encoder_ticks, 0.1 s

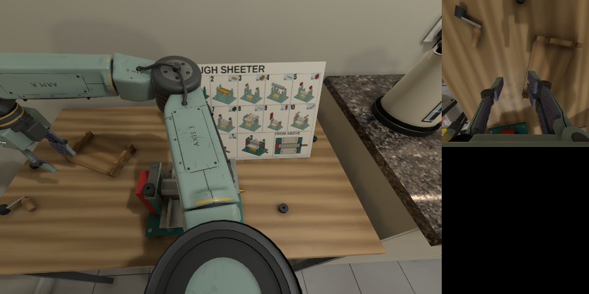R joints -11 101 -82 92 -79 97 24, 511 455 914, 0 0 -100, 99 -17 0, 46. Torso joints 617. Base. Head 2 52. Camera 231 3 1340, 62 2 -79, 3 -100 0
1925,3192,1115,3096,1147,3156,2325,46,617,0,0,2048,2066,2639

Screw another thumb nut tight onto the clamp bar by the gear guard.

1928,3192,1115,3098,1146,3155,2323,46,617,-29,9,2093,2065,2639
